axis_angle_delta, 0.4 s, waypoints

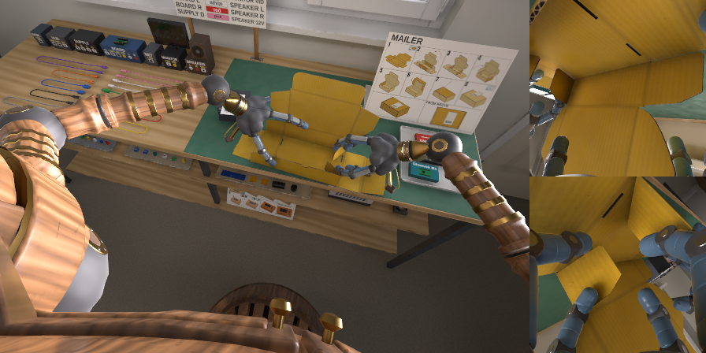R 663 -111 826, 14 76 -63, 11 62 78, 80, tips 0 -50 179, 45 -1 178, 0 49 179, -48 0 178. L 700 134 847, 30 -59 -75, 9 80 -59, 195, tips 0 111 177, 118 0 175, 0 -111 178, -113 0 177. Base. Camera 100 17 1542, 50 14 -86, 26 -97 0

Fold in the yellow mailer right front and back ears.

right position: 0.4 2.2 0.2; rotation: 0.39 -0.09 -0.91 9.6; gripper: 7.9; thumb: 0.0 0.0 0.0; index: 0.6 0.3 0.1; middle: 0.0 0.0 0.0; ring: -0.1 0.2 0.0
left position: -0.1 -0.4 -0.6; rotation: -0.95 0.04 -0.31 2.6; thumb: 0.0 0.1 -0.1; index: -0.6 0.0 0.3; middle: 0.0 0.0 0.0; ring: 0.2 -0.1 0.1
base: 0.0 0.0 0.0
